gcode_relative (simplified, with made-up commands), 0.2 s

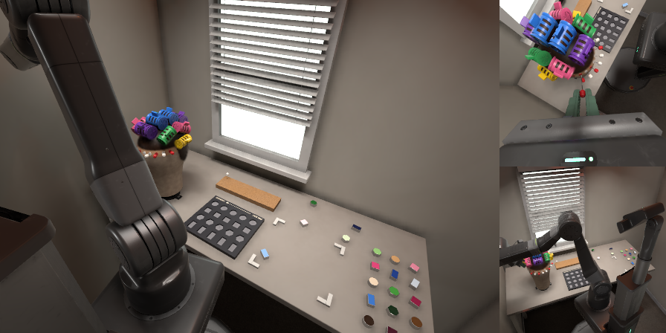R 375 345 357, 19 -39 -90, -94 -33 -5, 10. Base. Camera -204 -259 672, 81 18 -56, 26 -96 6

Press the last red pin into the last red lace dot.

G91 G1 X10.4 Y11.5 Z-42.6 A-3.9 B0.5 C2.3 S0.0
